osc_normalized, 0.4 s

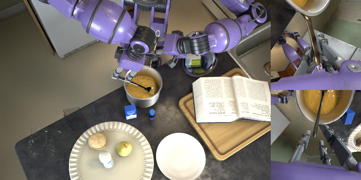R 486 40 184, 4 -31 -95, 99 12 0, 36. L 314 123 132, -19 -74 -65, 30 -67 68, 15. Camera 976 234 1154, -40 -12 -91, -25 97 -2

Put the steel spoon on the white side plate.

[-0.002, -0.070, -0.223, -0.010, -0.010, 0.016, 0.52, 0.000, 0.000, 0.000, 0.000, 0.000, 0.000, 0.81]
